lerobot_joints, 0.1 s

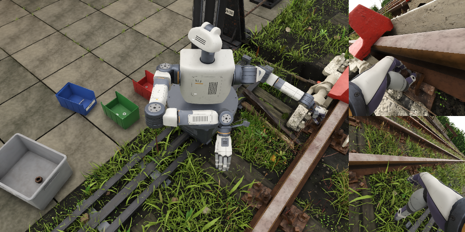R joints 98 9 -90 101 -119 91 -88, 515 79 374, 0 0 -100, 100 0 0, 96, tips 15 -12 123, 21 106 124, 4 106 125, -13 107 122, -28 104 102. L joints -51 26 61 89 24 -50 64, 39 775 82, 14 10 -99, 19 -98 -7, 15, tips 37 -44 118, 15 -78 126, -2 -71 126, -13 -61 122, -28 -87 110. Torso joints 19. Base. Camera 1224 -140 1560, -63 -2 -77, -2 100 -1
{"right_j1.pos": 98.2, "right_j2.pos": 8.6, "right_j3.pos": -89.9, "right_j4.pos": 101.4, "right_j5.pos": -118.7, "right_j6.pos": 91.4, "right_j7.pos": -87.7, "right_grip.pos": 100, "right_thumb_x.pos": 14.9, "right_thumb_y.pos": -12.0, "right_thumb_z.pos": 123.1, "right_index_x.pos": 21.1, "right_index_y.pos": 105.6, "right_index_z.pos": 124.2, "right_middle_x.pos": 3.9, "right_middle_y.pos": 106.3, "right_middle_z.pos": 125.3, "right_ring_x.pos": -12.5, "right_ring_y.pos": 106.7, "right_ring_z.pos": 121.6, "right_little_x.pos": -28.1, "right_little_y.pos": 104.4, "right_little_z.pos": 102.2, "left_j1.pos": -51.2, "left_j2.pos": 25.8, "left_j3.pos": 60.7, "left_j4.pos": 88.8, "left_j5.pos": 23.8, "left_j6.pos": -49.8, "left_j7.pos": 64.1, "left_grip.pos": 16, "left_thumb_x.pos": 37.1, "left_thumb_y.pos": -44.1, "left_thumb_z.pos": 117.5, "left_index_x.pos": 15.2, "left_index_y.pos": -77.8, "left_index_z.pos": 126.4, "left_middle_x.pos": -2.3, "left_middle_y.pos": -70.9, "left_middle_z.pos": 126.0, "left_ring_x.pos": -12.6, "left_ring_y.pos": -60.7, "left_ring_z.pos": 121.8, "left_little_x.pos": -27.9, "left_little_y.pos": -87.0, "left_little_z.pos": 109.9, "t1.pos": 19.0, "forward.pos": 0.0, "left.pos": 0.0, "turn_left.pos": 0.0}

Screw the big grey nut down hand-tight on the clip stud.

{"right_j1.pos": 98.2, "right_j2.pos": 8.6, "right_j3.pos": -89.9, "right_j4.pos": 101.3, "right_j5.pos": -118.7, "right_j6.pos": 91.4, "right_j7.pos": -87.7, "right_grip.pos": 100, "right_thumb_x.pos": 14.9, "right_thumb_y.pos": -12.0, "right_thumb_z.pos": 123.1, "right_index_x.pos": 21.1, "right_index_y.pos": 105.6, "right_index_z.pos": 124.3, "right_middle_x.pos": 3.9, "right_middle_y.pos": 106.3, "right_middle_z.pos": 125.3, "right_ring_x.pos": -12.6, "right_ring_y.pos": 106.7, "right_ring_z.pos": 121.6, "right_little_x.pos": -28.1, "right_little_y.pos": 104.3, "right_little_z.pos": 102.2, "left_j1.pos": -51.7, "left_j2.pos": 25.5, "left_j3.pos": 60.6, "left_j4.pos": 88.8, "left_j5.pos": 25.5, "left_j6.pos": -48.2, "left_j7.pos": 63.0, "left_grip.pos": 32, "left_thumb_x.pos": 16.1, "left_thumb_y.pos": -17.1, "left_thumb_z.pos": 124.5, "left_index_x.pos": 19.2, "left_index_y.pos": -76.8, "left_index_z.pos": 125.4, "left_middle_x.pos": 3.7, "left_middle_y.pos": -79.9, "left_middle_z.pos": 125.0, "left_ring_x.pos": -12.6, "left_ring_y.pos": -78.7, "left_ring_z.pos": 122.8, "left_little_x.pos": -27.9, "left_little_y.pos": -89.0, "left_little_z.pos": 108.9, "t1.pos": 19.0, "forward.pos": 0.0, "left.pos": 0.0, "turn_left.pos": 0.0}
